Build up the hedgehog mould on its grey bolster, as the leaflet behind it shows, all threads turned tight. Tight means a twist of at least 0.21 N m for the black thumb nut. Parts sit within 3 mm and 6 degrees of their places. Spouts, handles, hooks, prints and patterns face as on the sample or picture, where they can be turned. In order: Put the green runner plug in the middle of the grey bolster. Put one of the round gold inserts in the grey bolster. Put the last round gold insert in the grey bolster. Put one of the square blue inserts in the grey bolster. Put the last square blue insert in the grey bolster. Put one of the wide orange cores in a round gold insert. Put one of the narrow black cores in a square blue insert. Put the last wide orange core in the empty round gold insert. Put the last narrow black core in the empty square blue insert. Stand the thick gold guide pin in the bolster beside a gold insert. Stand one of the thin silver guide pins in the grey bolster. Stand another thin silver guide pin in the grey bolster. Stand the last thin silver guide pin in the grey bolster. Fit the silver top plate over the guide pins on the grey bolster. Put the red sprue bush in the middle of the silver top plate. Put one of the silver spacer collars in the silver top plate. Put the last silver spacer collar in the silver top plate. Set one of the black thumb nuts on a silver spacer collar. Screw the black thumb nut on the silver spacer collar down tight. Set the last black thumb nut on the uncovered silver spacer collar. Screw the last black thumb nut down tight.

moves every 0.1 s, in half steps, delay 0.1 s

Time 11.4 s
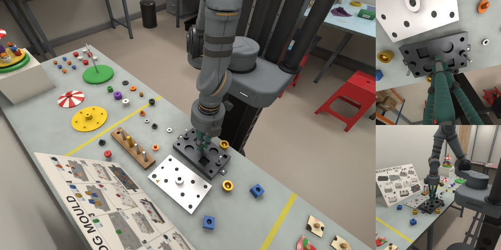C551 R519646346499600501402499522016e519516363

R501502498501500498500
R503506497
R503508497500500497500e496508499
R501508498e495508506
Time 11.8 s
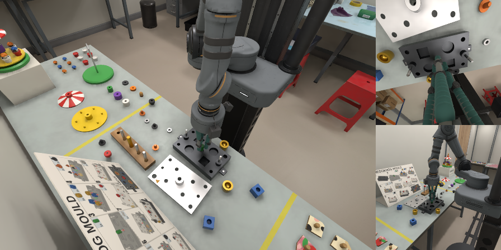C551 R519647345500600501402500522016e518517362

R502508501e497510503
R500508500e498506499
R500508500e498510499
R500510500e499508502
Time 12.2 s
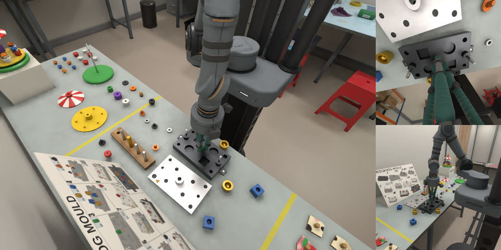C551 R519649345501600501402500522016e518519362

R500508500e499512502
R500508500e499510502
R500508500e499508502
R500508500e499508502
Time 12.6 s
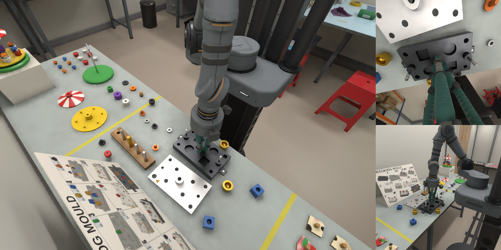C551 R519651345501600501402500522016e518521362

Re500506500
hold
hold
hold
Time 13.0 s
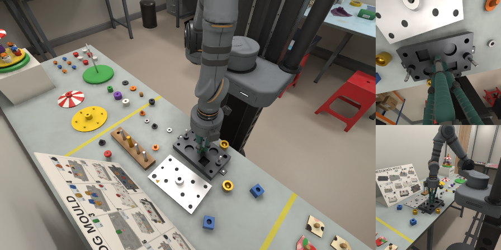C551 R519652345501600501402500522016e518521363

R500500500500500500510
R500498500500500500508
Re499498507
hold
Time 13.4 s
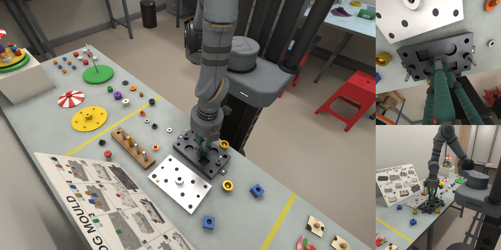C551 R519651345501600501402500522025e517521363

hold
hold
hold
hold
R502482501
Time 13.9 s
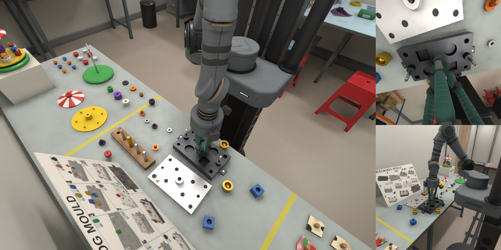C551 R519651345501600501402500522025e517521364

R503466503500496500526e500482531
R510468503500484500500e504478535
R519478506500472500500e509488526
R528488508500466500500e519494521
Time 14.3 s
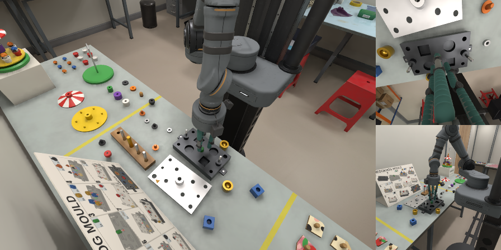C551 R522645346500600501401500511039e519518370

R532494509500464500500e519496511
R532498512500464500500e520498504
R531502510500464500500e520502504
R531502510501464498500e516502509
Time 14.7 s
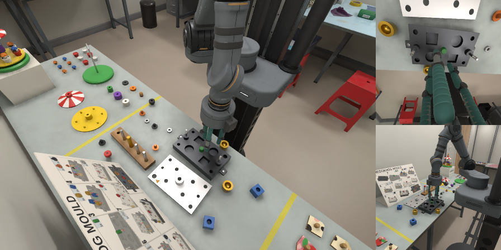C551 R528644348500600500401500483051e523517372

R532502512501464498500e518502507
R532502512500464500500e521502503
R532502512500464500500e520500507
R533504510501464498500e518502510
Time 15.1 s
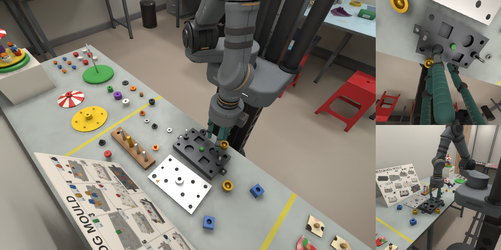C551 R535645351499600500410500457051e527517374

R531506510501466498500
R529510509501466498500
R526514509500464500500
R519522506498468499500
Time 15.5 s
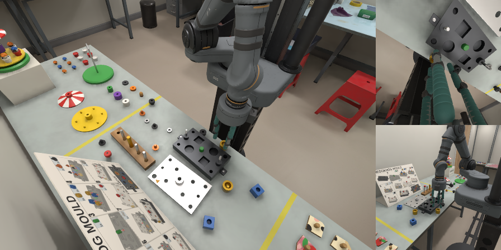C551 R542647353500600501424500434051e532519373

R510524503498476499500
R504516501501488498500
hold
R500500500500500500500
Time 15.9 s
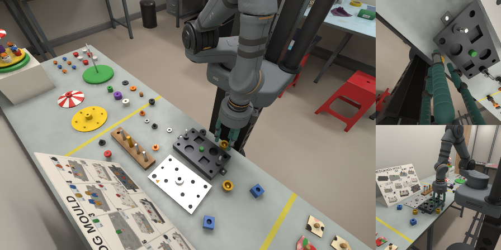C551 R543651353500600501432501426051e534521370

hold
hold
R500516500
R499528502498500499475
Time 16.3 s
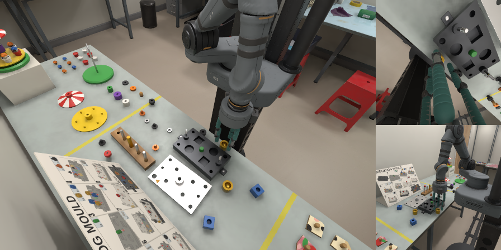C551 R543652354500600501432501426051e535522370

R499524502
R499510502
R500502500
hold
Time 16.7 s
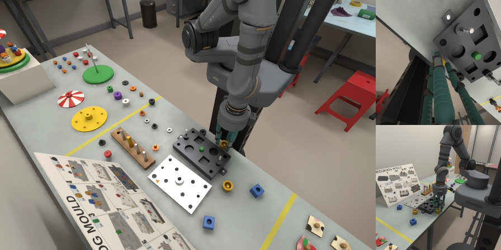C551 R543655354501600500432500426035e535524368

hold
hold
hold
hold
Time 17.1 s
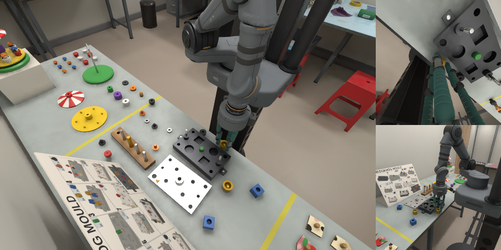C551 R543655354501600500432500426035e535524368

R500480500
R500460500500502500500
R495452496500506500500
R491454492500512500500
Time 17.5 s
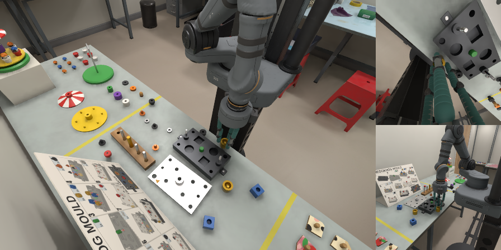C551 R542648354501600500431500428034e533519372

R482468484502522501500
R474482478500530503500
R471490475499534502500
R470494474499536502500
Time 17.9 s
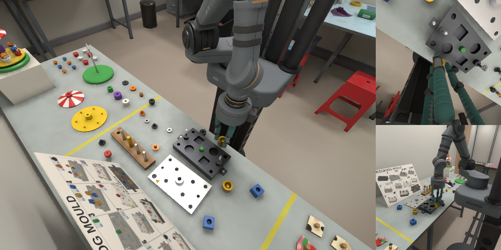C551 R538643349500600500418500443034e528517374

R470498477500536500500
R473504477500534500500
R479512485499528502500
R488520492499520502500
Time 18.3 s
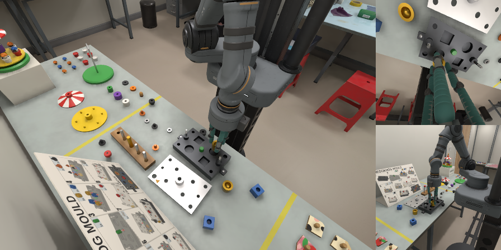C551 R532644345500600501406500466034e525518371

R495514496499512502500
R498504499500504500500
hold
hold
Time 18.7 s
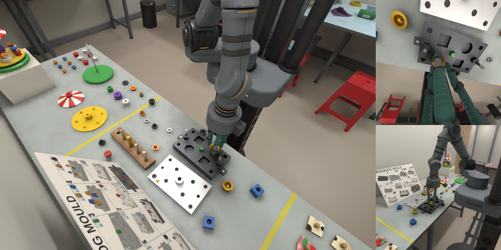C551 R531646344500600500404500471034e525520370

hold
R501502498
R501504498
R501506498
R500508500
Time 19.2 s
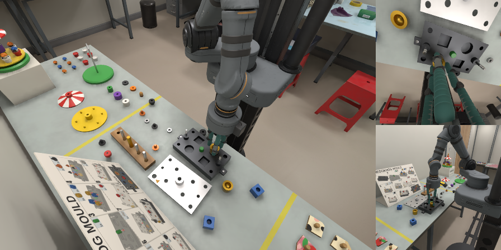C551 R531647344500600500404500470034e525520369

R500508500
R500508500
R502508501
R502508501
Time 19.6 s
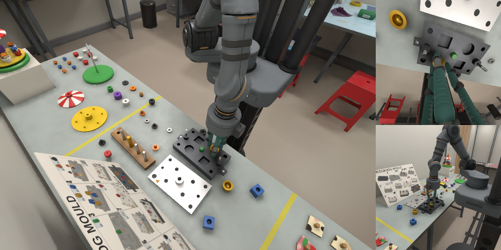C551 R531649344500600500404500470034e525522368

R500508500
R500508500
R500508500
R500506500
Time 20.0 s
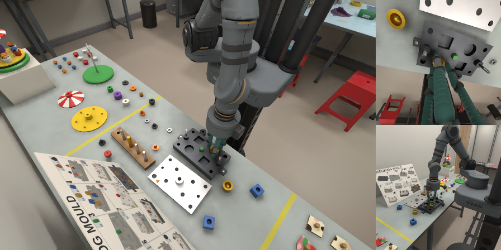C551 R531651344500600500404500470034e526523366

R500504500
hold
hold
R500502500500500500510
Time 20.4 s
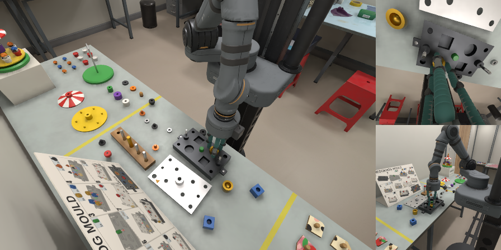C551 R531651344500600500404500470034e526523366

R500500500500500500507
R500498500
hold
hold
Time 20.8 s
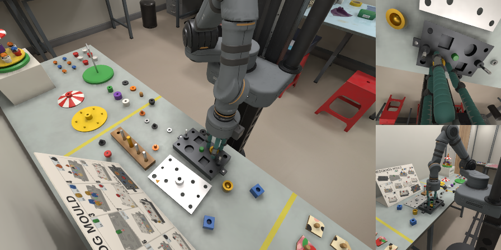C551 R531651344500600500404500470042e526523367

hold
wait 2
R500482500
R500460500
R500438497
